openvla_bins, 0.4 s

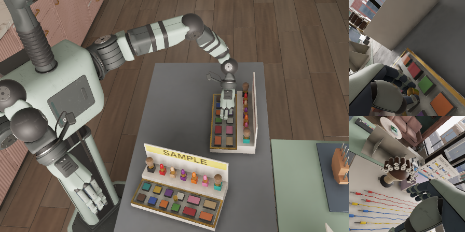R -196 171 793, 10 68 72, 75 43 -51, 81, tips 13 -10 103, 18 89 104, 3 90 105, -11 90 102. L 208 -5 1449, 8 70 71, 13 -71 69, 9, tips 13 -30 104, 20 -51 105, 5 -51 104, -9 -36 47. Base. Camera 1120, -10 -68 -72

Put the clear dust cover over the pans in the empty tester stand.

128 128 128 128 128 128 255 128 128 128 128 128 128 128 128 128 128 128 128 128 128 128 128 128 128 75 127 143 131 129 116 130 128 118 130 128 128 129 128 128 128
